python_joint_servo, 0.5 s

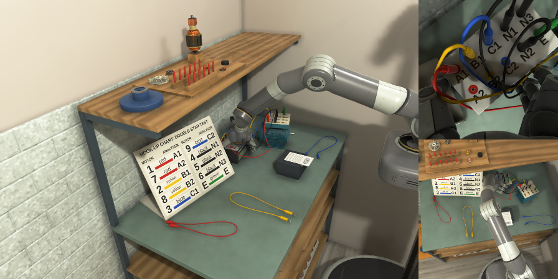R joints -18 63 -25 75 0 33 125, 804 -38 53, 31 -27 -91, -66 -75 0, 141, tips 0 -86 174, 30 91 174, 0 78 178, -30 78 178. Torso joints 848. Base. Camera 163 1199 910, 47 -73 -49, -86 -51 -6
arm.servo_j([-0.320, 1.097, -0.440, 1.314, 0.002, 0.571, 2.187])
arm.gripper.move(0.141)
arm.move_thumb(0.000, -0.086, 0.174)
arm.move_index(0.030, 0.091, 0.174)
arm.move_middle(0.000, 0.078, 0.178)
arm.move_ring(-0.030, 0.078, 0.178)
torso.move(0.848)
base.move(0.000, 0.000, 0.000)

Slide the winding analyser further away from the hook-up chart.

arm.servo_j([-0.194, 1.173, -0.409, 1.123, -0.018, 0.648, 2.075])
arm.gripper.move(0.120)
arm.move_thumb(0.000, -0.068, 0.179)
arm.move_index(0.030, 0.074, 0.180)
arm.move_middle(0.000, 0.071, 0.179)
arm.move_ring(-0.030, 0.071, 0.179)
base.move(0.000, 0.000, -0.001)
